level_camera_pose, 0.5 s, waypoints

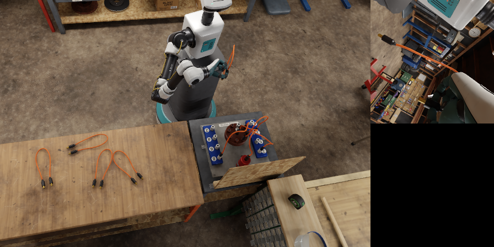R 350 1157 900, 98 16 -16, 16 0 99, 2, tips 17 35 106, 19 60 107, 7 45 62, -10 43 56, -22 41 51. Base. Camera 2387, 9 89 45, 100 -10 0
R587789475598516484516500599002t500500500i500500500m500500500r500500500l500500500 B500500500

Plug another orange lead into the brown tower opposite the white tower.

R587789475598516484516500599000t504525486i508469469r500499500
